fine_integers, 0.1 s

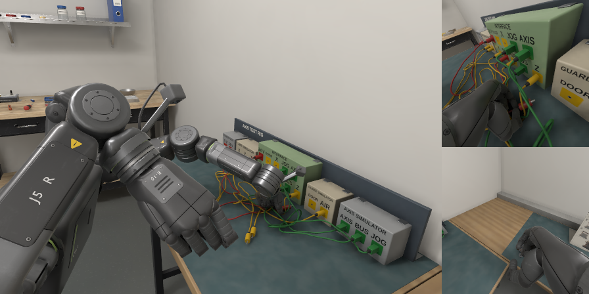R 442 -313 272, 40 27 -88, 56 -83 0, 13, tips 17 27 106, 17 67 107, 6 43 74, -10 41 66, -22 39 59. L 710 143 -4, 37 2 -93, 5 -100 0, 0, tips 17 -35 106, 20 -49 107, 7 -44 65, -9 -41 58, -21 -40 52. Base. Camera 407 -646 531, 12 93 -35, 99 -12 2
44196,-31342,27172,-27815,-8529,-7103,1278,1715,2706,10631,1733,6666,10720,580,4303,7398,-1019,4052,6574,-2159,3887,5941,70992,14295,-399,-30762,-720,-5969,0,1721,-3499,10599,1958,-4915,10724,655,-4426,6472,-947,-4133,5750,-2130,-4035,5216,0,0,0

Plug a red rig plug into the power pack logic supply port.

44257,-31324,27150,-27827,-8537,-7091,1250,1725,2698,10639,1691,6653,10707,571,4311,7417,-1025,4065,6563,-2131,3885,5954,70803,14374,-245,-30738,-732,-5949,51,2016,-5400,9494,2365,-3223,9424,655,-4526,6272,-1048,-4222,5574,-2098,-4039,5210,-5,3,3
